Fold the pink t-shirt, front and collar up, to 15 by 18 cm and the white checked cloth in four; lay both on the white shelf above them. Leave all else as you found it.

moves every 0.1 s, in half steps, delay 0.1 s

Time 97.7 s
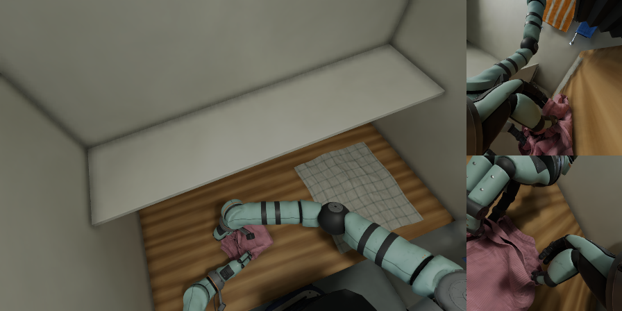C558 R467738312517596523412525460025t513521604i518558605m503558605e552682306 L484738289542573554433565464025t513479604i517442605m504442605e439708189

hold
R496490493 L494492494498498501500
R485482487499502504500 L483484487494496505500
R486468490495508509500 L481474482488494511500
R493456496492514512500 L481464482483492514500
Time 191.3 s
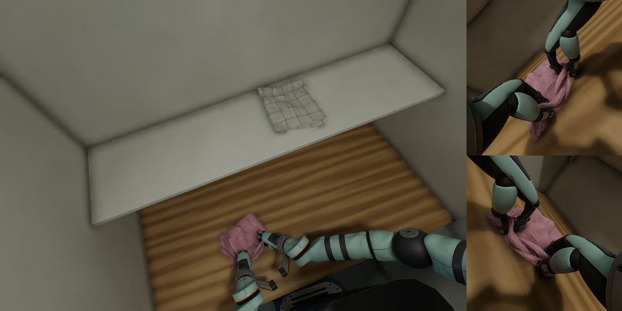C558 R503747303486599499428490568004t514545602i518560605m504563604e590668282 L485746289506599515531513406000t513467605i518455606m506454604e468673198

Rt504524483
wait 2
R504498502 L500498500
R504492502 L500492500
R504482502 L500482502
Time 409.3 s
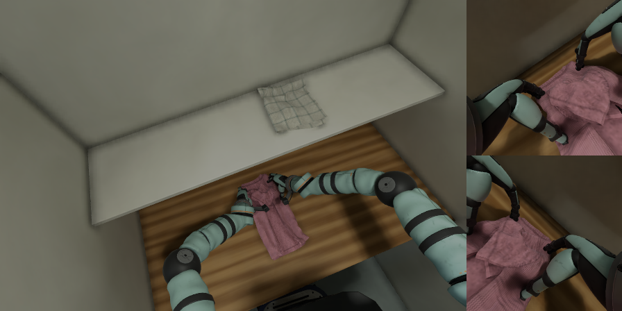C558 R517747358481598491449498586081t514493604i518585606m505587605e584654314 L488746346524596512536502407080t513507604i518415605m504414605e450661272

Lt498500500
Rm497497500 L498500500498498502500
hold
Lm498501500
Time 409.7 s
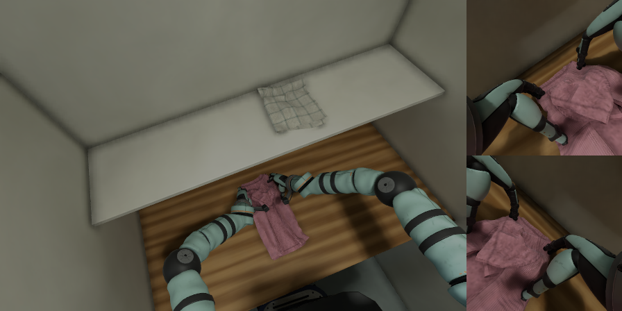C558 R517747358481598491449498586080t512493604i518585606m503586605e584654314 L488746346523597511537502407080t513507604i518415605m504414605e451661272

Lt499499500m498501500
hold
Rm498498501
R504500496t499501500
R504494496 L500494498
R502488496t499501500m499497501 L500486498
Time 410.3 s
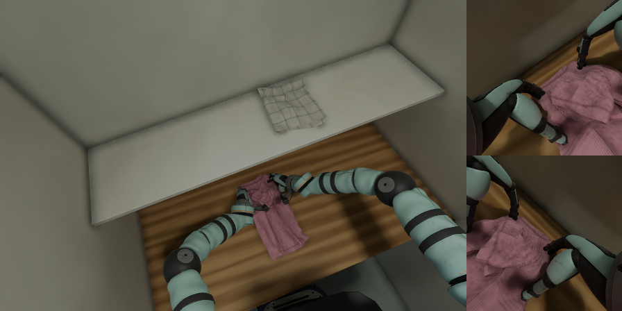C558 R517747358482598491449498586080t512493604i518585606m502586605e584654315 L488746346523597511537502407080t513507604i518415605m503414605e450660272

R500476496m500499501 L500476498500500498500
R500470496t500499500m502501500 L500470498m501500500
R500474496t501499500 L500476498t501500500
R502482496 L500484498
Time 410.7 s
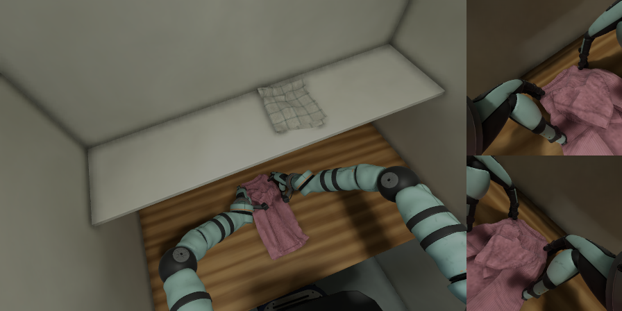C558 R517742358482598491449499586079t512493604i518585606m503584606e585649316 L488742347524596511537502407079t512507604i518415605m503415605e448657272

Rm500501499
L502496498
hold
hold
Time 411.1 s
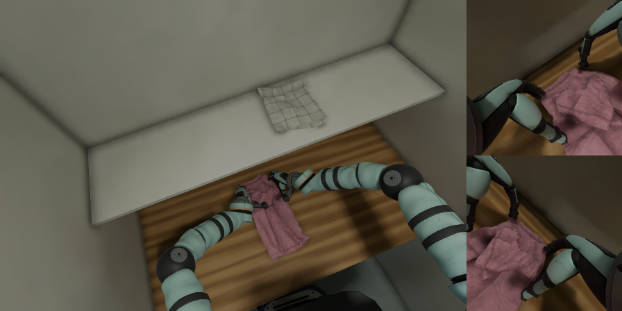C558 R517741358482598491449499586080t512493604i518585606m503585605e585649316 L488741347524597511537502407079t513506604i518415605m503415605e448657272

R503488488t500504500i500499500m500496500 L503488490t500496500i500505500m500503500
R506476481t500510500i500493500m500490500 L506476481500502502500t500490500i500510500m500509500
R511464471502500498500t500512500i500490500m500487500 L511464471498502504500t500488500i500513500m500512500
R514458461502498496500t500511500i500490499m500488500 L516458463497502506500t500488500i500512500m500512500e488466501
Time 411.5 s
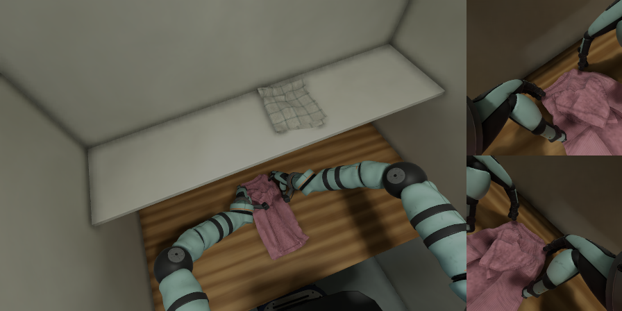C558 R518738356482598491449499586067t513500605i518580606m503579605e590645317 L489738344523597511536502407065t513500605i518423605m503421605e445653271

R516466457502496496500t500512500i500491499m500488500 L516466457499504506500t500488500i500513500m500512500e488470499
R519478456t500513500i500489500m500488500 L519478454500504504500t500487500i500512500m500512500
R519486454502498496500t500511500i500488500m500488500 L519486454498506504500t500488500i500511500m500512500
R519490452502496496500t500510500i500488500m500495500e518492502 L521490452497508506500t500491500i500505500m500505500
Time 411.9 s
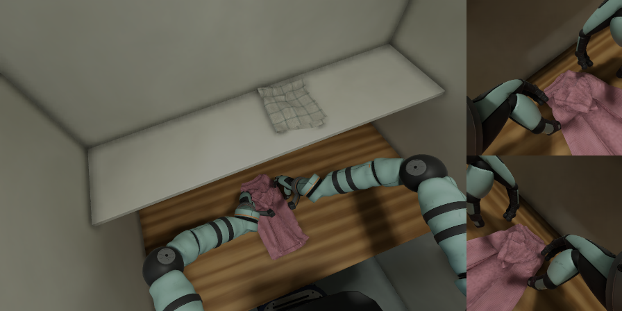C558 R522732346484599493448498585038t513514605i518567605m503563605e598642318 L493732335520598509534502406035t513485605i518438605m503436605e442649270

R518492448502496496500t500503500i500495500m500495500 L522492448499506506500t500497500i500504500m500505500
R520492446502498496500t500503500i500496500 L524492444499506506500t500501500i500501500m500501500
R522492446502498496500t500504499i500497500 L526492444497508506500t500495499i500505499m500503499e498496500
R522494446502498496500t500502500i500498500 L524494444498508504500t500498500i500501500m500502500e500496500
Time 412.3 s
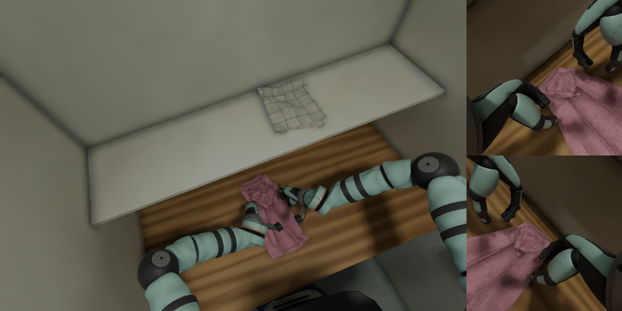C558 R526730335487599495446497584024t513521605i518558605m503557605e603641318 L497730323515599508528503404025t513480605i518443605m503441605e440649269

R522496446502498498500t501506499i500496499m500498500 L526496444500506504500t500494499i500503500m500502500e502502500
R522496446502496498500t500499500i501500500m501500500 L526496444499506506500t500501500i500498500
R520498446502496496500t500499500i500501500m500501500 L526498444497506506500t500501500
R520498446502498496500m500501500e506508499 L526498446498506504500i500498500
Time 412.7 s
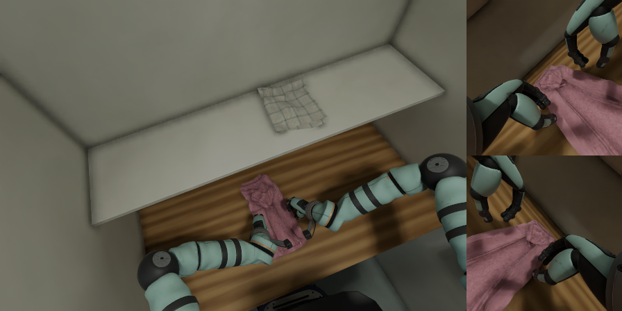C558 R531730324489599497444496583020t513524604i518555605m504556605e607642318 L503730311512599506523504403020t513477604i518445605m503444605e441650269

R520502444502498496500e504512498 L526502444500506504500
R520508444502498496500e504518498 L526508442500504504500
R520514446e502522498 L526514446498502504500
R519520452500498496500e500530496 L525518454498504504500
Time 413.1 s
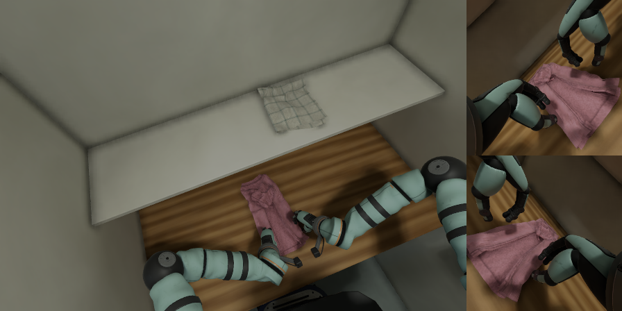C558 R536732310492600499443496582022t513522604i518557605m503557605e608646317 L509732298509599505520503402022t513478604i518443605m503444605e444656269

R514526463e501534494 L518526464
R509532475e497534494 L513532475
R504530484 L508528485
R503522492 L503520490
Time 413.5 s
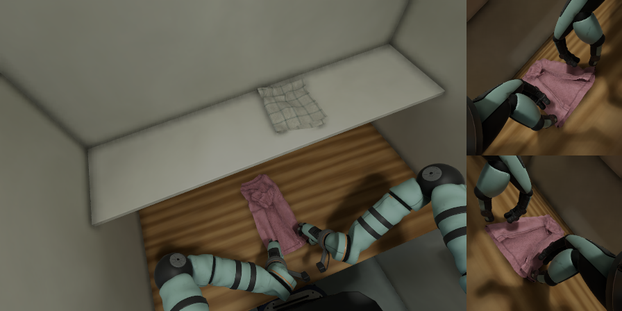C558 R538738304493600499442497582022t513522604i518557605m503557605e608654316 L512738292508600504518503402022t513478604i518443605m503444605e446663269

R502508498502500500500 L501510494
R500500498
hold
hold
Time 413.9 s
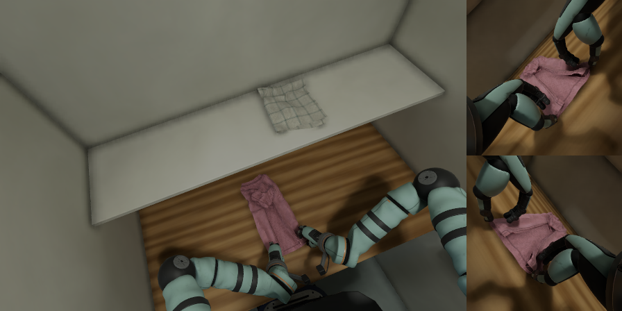C558 R538740304493600500442496582022t513522604i518557605m503557605e608655315 L512740291508600504518503402022t513478604i518443605m503444605e447664268

R500498498
hold
hold
R498498500
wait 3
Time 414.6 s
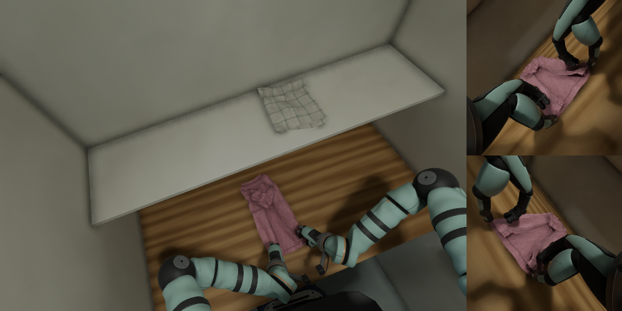C558 R538740304493600500442496582022t513522604i518557605m503557605e608655315 L512740291508600504518503402022t513478604i518443605m503444605e447664268

R502500498 L500502500
R504506498 L500506500502500500500
R504512498 L500512498
R504516498500500498500 L498518500e508506501
R504518500 L498518500
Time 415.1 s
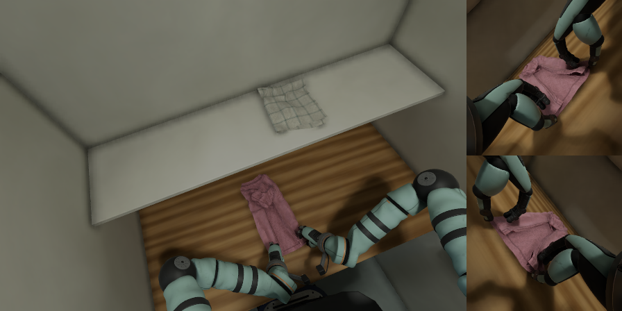C558 R539743304493600500442496582022t513522604i518557605m503557605e608657315 L512743292508600505518504402022t513478604i518443605m503444605e447666268

R502516500 L498516500
R502512500 L498512500
R500506498 L500506498
L500502498
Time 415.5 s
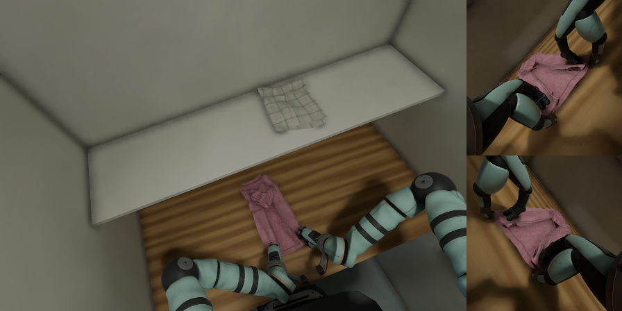C558 R539747305494600500442497581022t513522604i518557605m503557605e608659314 L512746292508600505518504402022t513478604i518443605m503444605e448667268

Lm500499500
R500498500
hold
Lm500499501
R500500498 L500500498
hold
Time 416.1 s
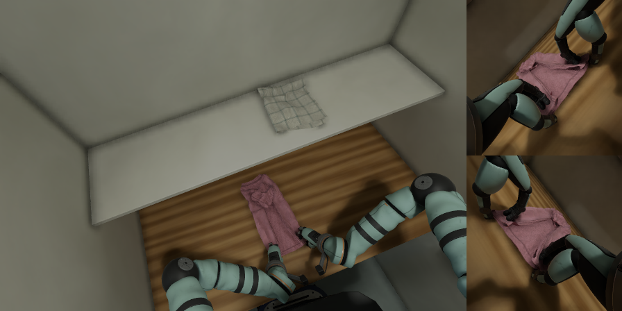C558 R539747305494600500442497581022t513522604i518557605m503557605e608660314 L512747292508600505518504402021t513478604i518443605m503444605e448667268

R500500498
L500502498
hold
Ri500500501 Lm500498501
Rm500500501 L500502498500500500500
Li500500501
Rt500502500i500496500m500498500 Lt500498500i500502500m500501501
Rt500505500i500493499m500494499 L500500498t500496500i500505500m500504501
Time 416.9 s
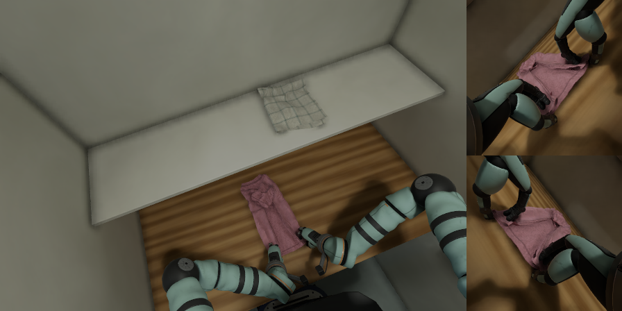C558 R539747305494600500442496581021t513523604i518556606m503556606e608660314 L512747292508600506518504402021t513477604i518444606m504444605e448667267

Ri500493499 Li500506500
Rt500504500i500493500m500495500 Lt500496500i500505500m500505500
Rt500504500i500495500m500496500 Lt500496500i500506500m500505500
R502502496t500504500i500494500m500496500 L500500496i500506499m500504500
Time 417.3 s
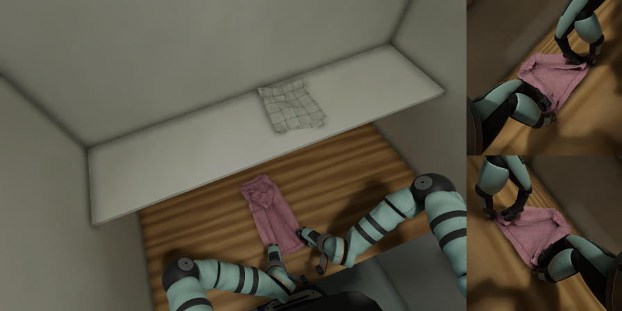C558 R539747305494600500442496581009t513528604i518549606m504550605e608660314 L512747292508600506518504402010t513473604i518450606m504450605e448667267

Rt500504500i500493499m500495500 Lt500496500i500506499m500504500
R500502498t500505500i500497499m500495500 Lt500496500i500506500m500504500
R500502498t500505500i500499499m500495500 Lt500496500m500504500
Rt500506500m500495500 Lt500495500i500506499m500504501
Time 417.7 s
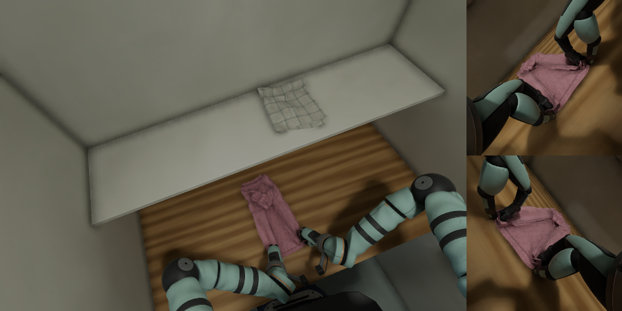C558 R539747305494600500442496582001t513531605i518546606m503544605e608660314 L512747292508600506518504402003t513470605i518455606m504454605e448667267

Rt500506500m500495500 Lt500494500i500507498m500504501
Rt500507499m500495500 Lt500494499
Rt501508498i500496499m500497499 Lt500493498i499505498m500502499
Rt501517494i499490497m501495497 Lt501484495i498510496m500505498
Rt502524489i499485494m501492495 Lt502476490i497515493m500508496
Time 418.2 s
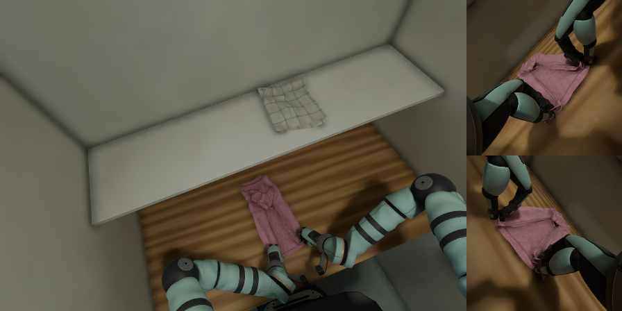C558 R539747305494600500442496581000t513534606i518547606m503542606e608660314 L512747292508600506518504402000t512469605i518458605m503456605e448667267

Rt503526488i499484493 Lt503474489i497517492m501508496
hold
hold
Ri494490495
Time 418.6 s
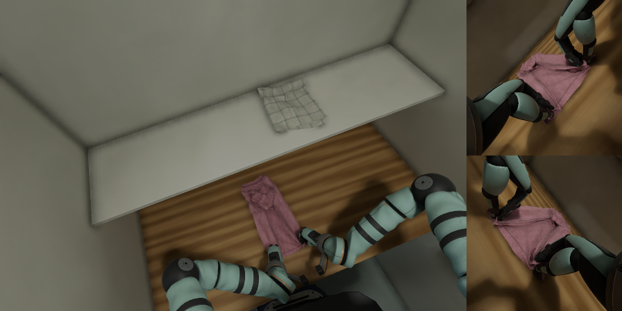C558 R539747305494600500442497581000t513535605i523541604m504541606e608660314 L512747292508600505518504402000t512466605i518461604m505458605e448667267

Ri494491496
hold
Ri496489494
Ri497488494
hold
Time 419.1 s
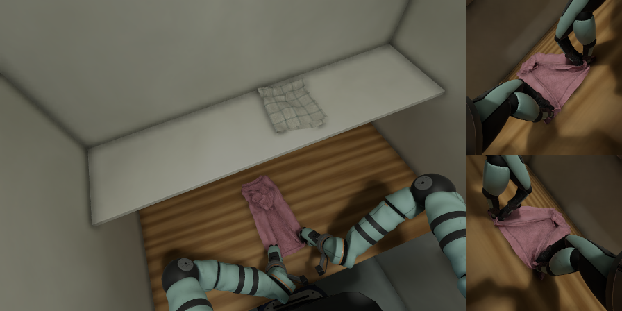C558 R539747305494600500442497581000t512536605i520543605m504542606e608660314 L512747292508600505518504402000t512466605i518461605m505458605e448667267

hold
hold
Ri495489495
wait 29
R500492500 L500492500
